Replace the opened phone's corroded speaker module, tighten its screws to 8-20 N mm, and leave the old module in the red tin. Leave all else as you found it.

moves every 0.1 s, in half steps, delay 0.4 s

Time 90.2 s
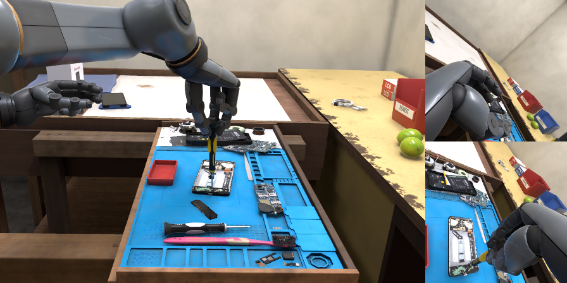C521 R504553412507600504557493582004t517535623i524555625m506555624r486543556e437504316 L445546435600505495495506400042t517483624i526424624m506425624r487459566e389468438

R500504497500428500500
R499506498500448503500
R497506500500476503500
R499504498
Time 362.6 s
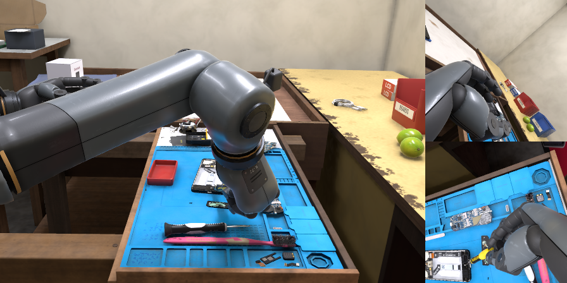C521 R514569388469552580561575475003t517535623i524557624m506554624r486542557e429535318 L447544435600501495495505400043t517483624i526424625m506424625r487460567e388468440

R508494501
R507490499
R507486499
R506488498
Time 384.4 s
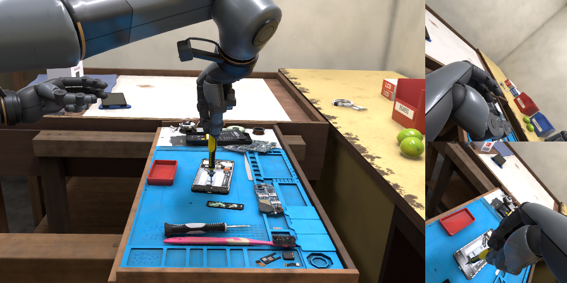C521 R504554412502600502472498596004t517535623i524557624m506554624r486543556e437510345 L447544435600501495495505400043t517483624i526424625m506424625r487460567e388468440

hold
R502504499498528501500
R503504500498556501500e502536412
R500504497500568500500
R502506499500578500500
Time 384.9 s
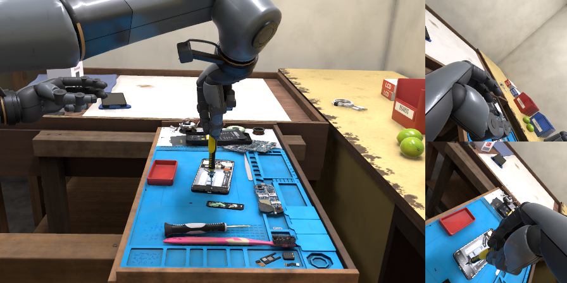C521 R504554413502600503472498596003t517535623i524557624m506554624r486543556e437510346 L447544435600501495495505400043t517483624i526424625m506424625r487460567e388468440

R501506502500590500500e488536440
R501506504502600499500e482560471
R502506503502608499500
R503504500503612500500
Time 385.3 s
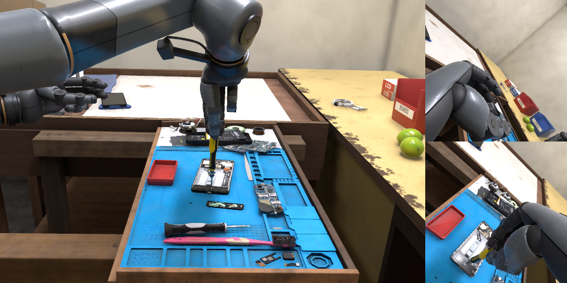C521 R505554412502600501511499599003t517535623i524557624m506554624r486543556e437516328 L447544435600501495495505400043t517483624i526424625m506424625r487460567e388468440

R503504500500614500500
R503506500500614500500
R502504499499614498500
R499504498499612498500e498484594
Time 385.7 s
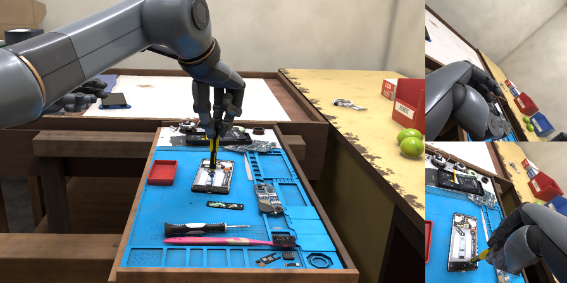C521 R505554413502600499576499565003t517535623i524557624m506554624r486543556e435525326 L447543435600501495495505400043t517483624i526424625m506424625r487460567e388468440

R499504498499612498500
R499504498497602500500
R496504501498584501500e478460601
R497506500498570501500e477446587
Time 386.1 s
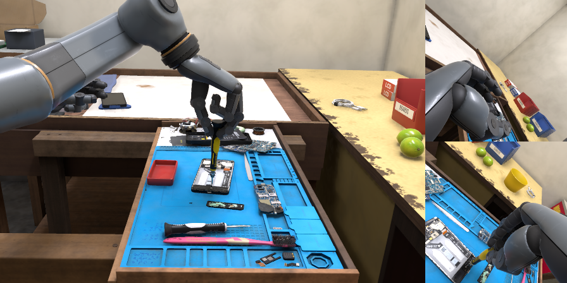C521 R506554413501600498599499488003t517535623i524557624m506554624r486543556e434525343 L447544435600501495495505400043t517483624i526424625m506424625r487460567e388468440

R498506497498562501500
R498504497499538498500e478466559
R498504501499514498500
hold
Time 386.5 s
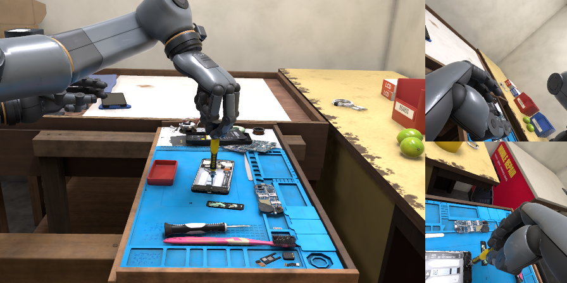C521 R505554413499600498569499428004t517535623i524557624m506554624r486543556e430516364 L447543435600501495495505400043t517483624i526424625m506424625r487460567e388468440

R500504497
hold
hold
R500498500
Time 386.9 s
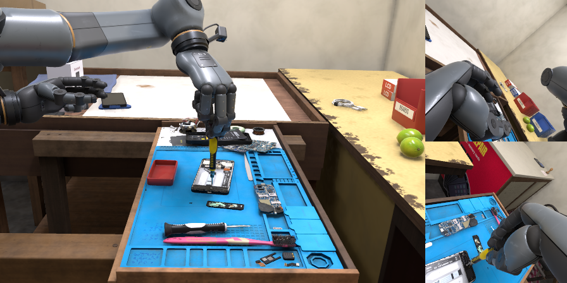C521 R505554412499600497551498414004t517535623i524557624m506554624r486543556e427511372 L447544435600501495495505400043t517483624i526424625m506424625r487460567e388468440

R500492500501496502500
R500492500501474502500
R500496497500452500500e529552426
R500498497500442500500
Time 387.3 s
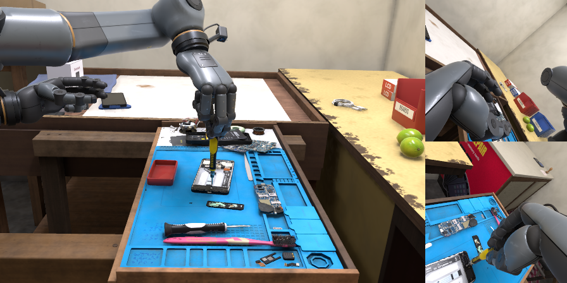C521 R505554412499600497551498414004t517535623i524557624m506554624r486543556e427511372 L447544435600501495495505400043t517483624i526424625m506424625r487460567e388468440

R502498499500430500500
R498498501500410500500
R497500500500396500500
R497500500500390500500
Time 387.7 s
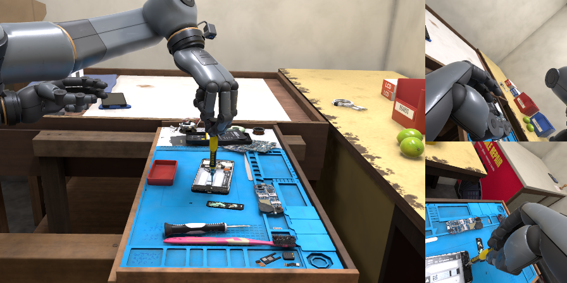C521 R505553412499600497574499432004t517535623i524557624m506554624r486543556e432519359 L447544435600501495495505400043t517483624i526424625m506424625r487460567e388468440

R498500501500388500500
R497500502501388502500
R498498501501388502500e500488439
R500498503503390500500
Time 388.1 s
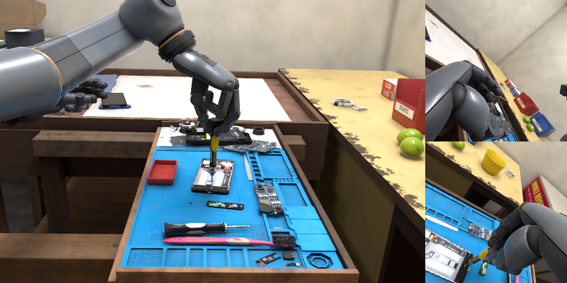C521 R505553412501600497600499499004t517535623i524557624m506554624r486543556e435525337 L447544435600501495495505400043t517483624i526424625m506424625r487460567e388468440

R500498503503394500500
R500498503501394502500
R501498502501400502500
R500498503501414502500
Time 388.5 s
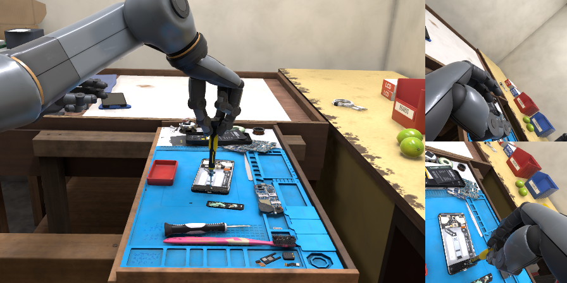C521 R505553412503600498569499573004t517535623i524557624m506554624r486543556e435524324 L447544435600501495495505400043t517483624i526424625m506424625r487460567e388468440

R500498503501426502500
R500498503500434500500
R497498502500456500500
R496498501500482500500
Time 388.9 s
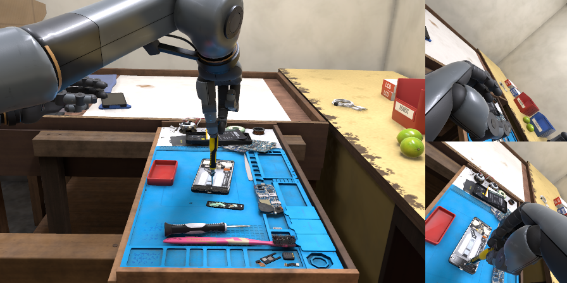C521 R505553412503600501504499600004t517535623i524557624m506554624r486543556e437517333 L447544435600501495495505400043t517483624i526424625m506424625r487460567e388468440

hold
hold
R502500499
hold
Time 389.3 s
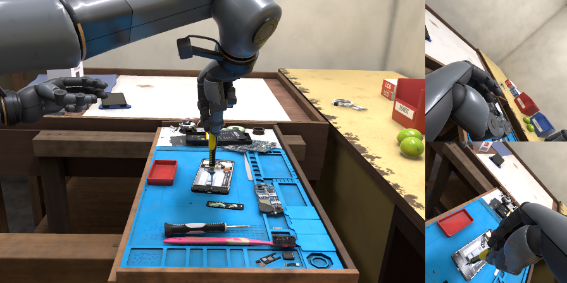C521 R504553413501600503471498596004t517535623i524557624m506554624r486543556e437510347 L447544435600501495495505400043t517483624i526424625m506424625r487460567e388468440

hold
R498502501
R497504500
hold
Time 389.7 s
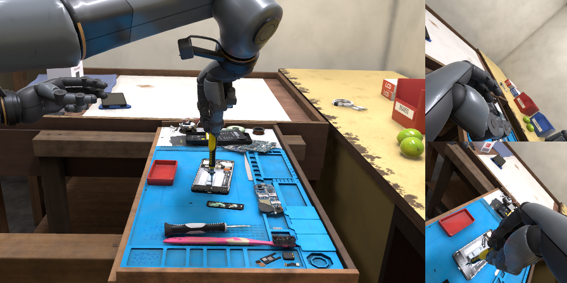C521 R504553413501600502472498596004t517535623i524557624m506554624r486543556e437510347 L447544435600501495495505400043t517483624i526424625m506424625r487460567e388468440

hold
R500500500
hold
hold
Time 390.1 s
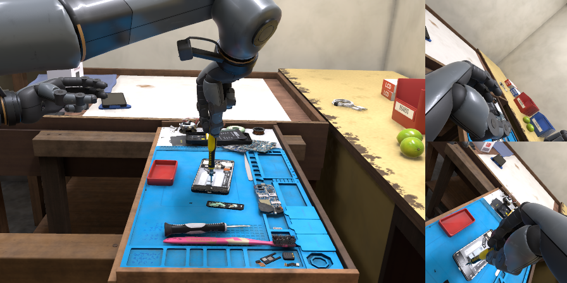C521 R504554413502600502472498596004t517535623i524557624m506554624r486543556e437511346 L447544435600501495495505400043t517483624i526424625m506424625r487460567e388468440

hold
hold
hold
R499498498
R500498497
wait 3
R498502501
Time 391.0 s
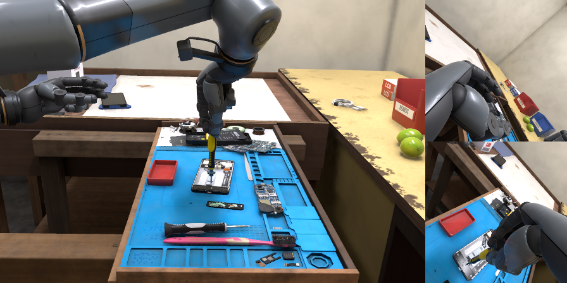C521 R504553413502600502472498596004t517535623i524557624m506554624r486543556e437511346 L447544435600501495495505400043t517483624i526424625m506424625r487460567e388468440

R500504500
R500506500
R500506500
hold
hold
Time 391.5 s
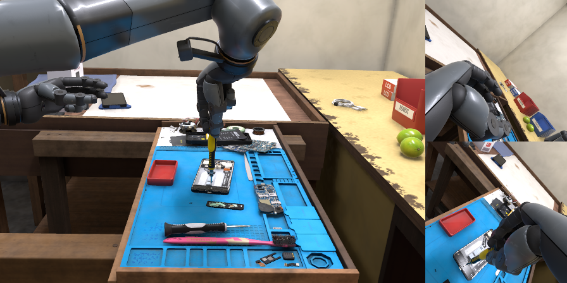C521 R504554413502600502472498596004t517535623i524557624m506554624r486543556e437511346 L447544435600501495495505400043t517483624i526424625m506424625r487460567e388468440

hold
R503504500500528500500
R503504500498558501500
R502504499500570500500
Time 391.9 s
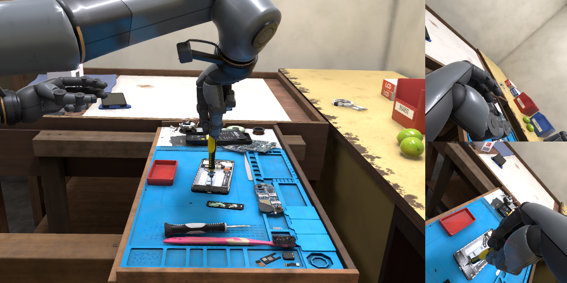C521 R504554413502600503472498596003t517536623i524557624m506554624r486543556e437511346 L447543435600501495495505400043t517483624i526424625m506424625r487460567e388468440

R501506502500582500500
R502506503500598500500e485544443
R502506503502606499500
R504504502503606500500
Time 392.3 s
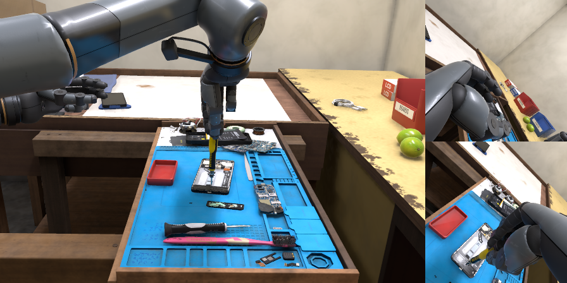C521 R505554413502600501505499600003t516536623i524557624m506554624r486543556e437518334 L447544435600501495495505400043t517483624i526424625m506424625r487460567e388468440

R504504502503608500500
R504506502502612499500
R501504502499612498500
R500504500499612498500
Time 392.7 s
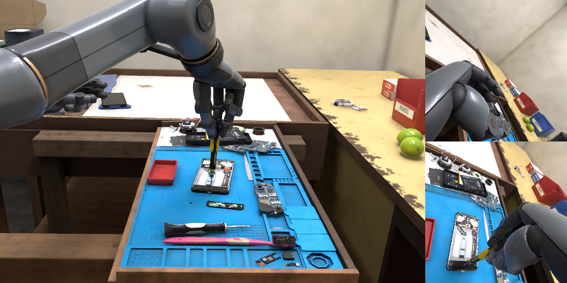C521 R506554413502600499571499571003t516536623i524557624m506554624r486543556e435525326 L447543435600501495495505400043t517483624i526424625m506424625r487460567e388468440

R500504500499614498500e494482596
R499502498500612500500
R496502498500600500500
R494504499497580500500e479460596
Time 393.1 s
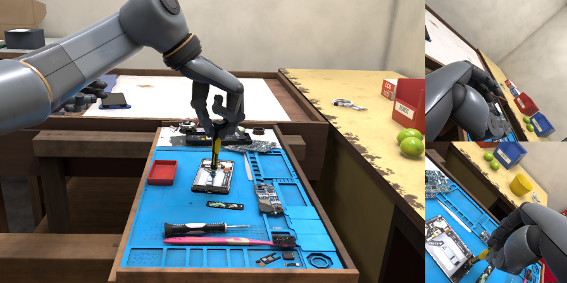C521 R506554413501600498600499496003t516536623i524557624m506554624r486543556e434527339 L447544435600501495495505400043t517483624i526424625m506424625r487460567e388468440

R497504500497566500500e479446583
R499504498500560500500
R499502498500538500500e474460561
R497502500
